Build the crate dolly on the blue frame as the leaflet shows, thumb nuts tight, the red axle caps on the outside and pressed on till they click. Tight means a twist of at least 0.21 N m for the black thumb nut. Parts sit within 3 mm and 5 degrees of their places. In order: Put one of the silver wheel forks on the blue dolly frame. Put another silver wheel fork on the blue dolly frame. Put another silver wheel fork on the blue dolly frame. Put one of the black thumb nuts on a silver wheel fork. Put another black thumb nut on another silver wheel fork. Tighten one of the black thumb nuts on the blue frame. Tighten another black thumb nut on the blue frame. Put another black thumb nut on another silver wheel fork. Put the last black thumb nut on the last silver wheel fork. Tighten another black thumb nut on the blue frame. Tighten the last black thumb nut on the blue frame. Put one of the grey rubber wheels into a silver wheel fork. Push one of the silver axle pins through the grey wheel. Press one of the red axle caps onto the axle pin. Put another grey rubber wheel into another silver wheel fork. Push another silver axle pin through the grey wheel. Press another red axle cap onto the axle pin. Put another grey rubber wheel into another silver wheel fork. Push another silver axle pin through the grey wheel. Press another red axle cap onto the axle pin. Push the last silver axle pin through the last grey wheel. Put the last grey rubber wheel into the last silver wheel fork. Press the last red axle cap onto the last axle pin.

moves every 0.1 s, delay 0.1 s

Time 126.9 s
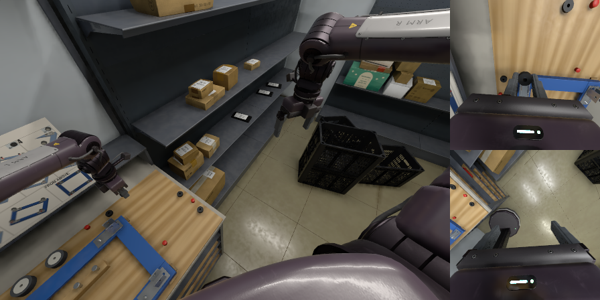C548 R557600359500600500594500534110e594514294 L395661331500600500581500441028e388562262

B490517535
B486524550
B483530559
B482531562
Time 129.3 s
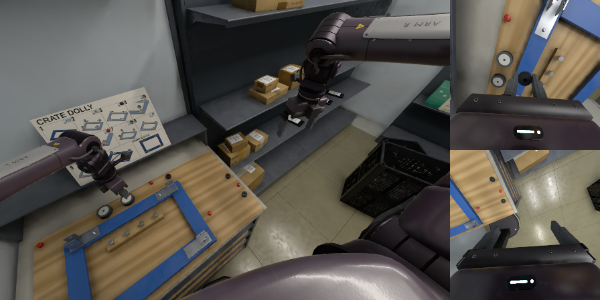C548 R560601359499600501594501534110e597515293 L395661331500600500581500441028e389562262

R528504500502499502500e510503491
R529506498502499503500e513507490
R530510496502498503500e515511489
R531514494502497503500e516514489
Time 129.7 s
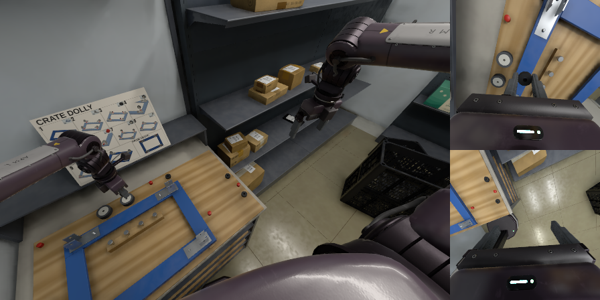C548 R572603359495600504593503536110e603518288 L395661331500600500581500441028e388562262

R530518492502496504500e517517488
R527523491502495504500
R521528489502493505500
R515533487502492505500
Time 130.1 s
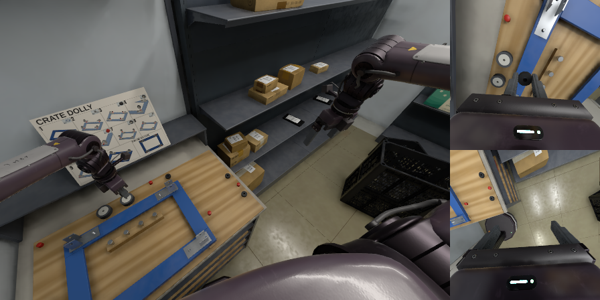C548 R585611357489599506591508542110e611526281 L395661331500600500581500441028e388562262

R508538486501490506500e514531494
R498541485501488506500e512536497
R489544485501486506500e509539500
R480545485502483507500e506540502
